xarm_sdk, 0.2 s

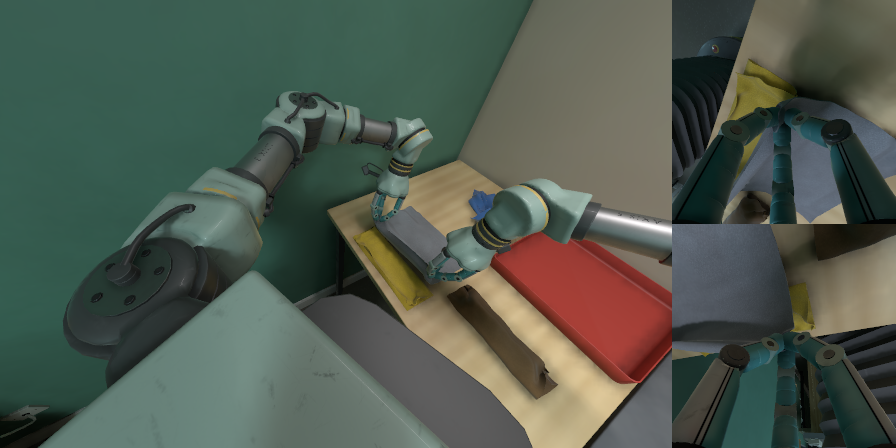R 434 28 102, -17 23 -96, -94 -34 8, 0, tips 0 -6 148, 6 2 148, -6 6 149. L 526 241 73, -29 4 -95, 77 61 -21, 2, tips 0 9 148, 8 -4 149, -7 -6 149. Base. Camera 86 50 590, 49 41 -77, 64 -77 0
right.set_servo_cartesian([434.2, 28.3, 101.7, 175.1, 16.1, -71.2])
right.set_gripper_position(0)
right.move_thumb(0.0, -6.4, 148.0)
right.move_index(6.4, 1.8, 148.4)
right.move_middle(-6.0, 6.4, 149.5)
left.set_servo_cartesian([525.9, 241.2, 73.4, -167.4, -11.9, 125.6])
left.set_gripper_position(14)
left.move_thumb(0.0, 8.7, 148.4)
left.move_index(8.0, -4.1, 149.1)
left.move_middle(-7.4, -6.4, 148.7)
base.move(0.0, 0.0, 0.0)

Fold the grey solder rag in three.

right.set_servo_cartesian([437.6, 25.8, 92.5, 174.2, 16.8, -71.5])
right.set_gripper_position(38)
right.move_thumb(0.0, 7.3, 140.6)
right.move_index(-11.5, -6.2, 137.0)
right.move_middle(11.6, -6.6, 137.5)
left.set_servo_cartesian([525.1, 242.2, 63.4, -166.9, -14.4, 125.5])
left.set_gripper_position(20)
left.move_thumb(0.0, -5.9, 140.5)
left.move_index(-10.3, 5.6, 137.9)
left.move_middle(10.2, 5.7, 137.8)
